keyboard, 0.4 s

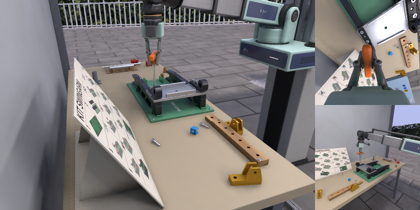R -19 219 853, 0 100 -2, 99 0 -17, 16. Base. Camera 1237, -1 43 91, 100 3 0

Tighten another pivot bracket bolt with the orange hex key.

> a3 s1 q46 x16
